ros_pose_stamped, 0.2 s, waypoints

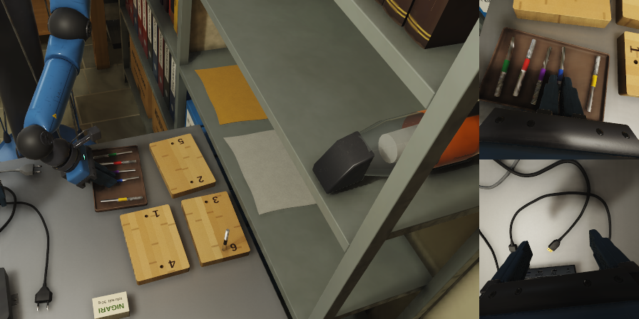R 558 -162 99, 0 0 -100, 0 100 0, 94. L 522 129 22, 7 64 -77, 99 -11 0, 10. Camera 1306 -16 1035, -55 36 -76, 42 90 12
right_pose: {position: {x: 0.5578, y: -0.1620, z: 0.0995}, orientation: {x: 0.000, y: -1.000, z: 0.000, w: 0.000}}
right_gripper: {position: 0.0940}
left_pose: {position: {x: 0.5217, y: 0.1287, z: 0.0222}, orientation: {x: -0.701, y: -0.626, z: -0.255, w: 0.229}}
left_gripper: {position: 0.0101}

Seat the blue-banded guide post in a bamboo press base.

right_pose: {position: {x: 0.5579, y: -0.1620, z: 0.0994}, orientation: {x: 0.000, y: -1.000, z: 0.000, w: 0.000}}
left_pose: {position: {x: 0.5219, y: 0.1288, z: 0.0219}, orientation: {x: -0.701, y: -0.625, z: -0.255, w: 0.228}}
left_gripper: {position: 0.0000}
